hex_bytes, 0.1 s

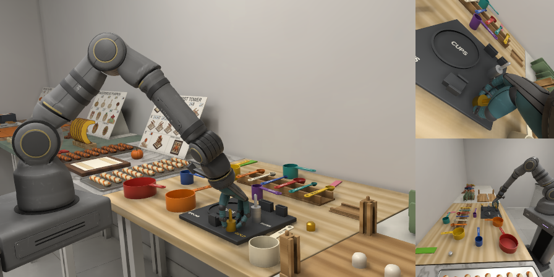R 33 410 1003, -19 98 -10, 86 22 47, 20, tips 13 22 104, 19 55 105, 3 55 105. Base. Camera 444, -1 19 98, 100 6 0

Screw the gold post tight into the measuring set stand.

7F97FF80E801886A85EFE800800800800800800800800800800800800
